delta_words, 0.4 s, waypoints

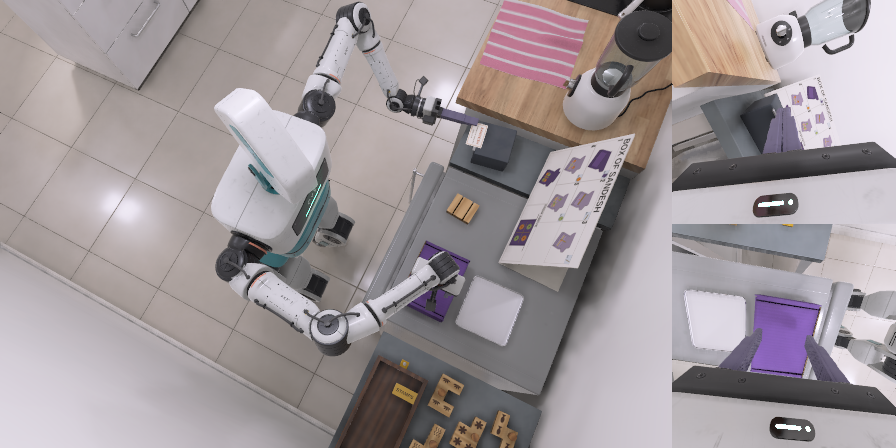R 147 1403 234, 0 100 0, -89 0 45, 80. L 315 1445 769, 94 4 -33, -4 -98 -22, 0. Base. Camera 2388, -9 95 29, 100 9 0

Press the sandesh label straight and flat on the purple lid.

R right 0 L left 3 up 15 away 1 tipaway 1 B500500500
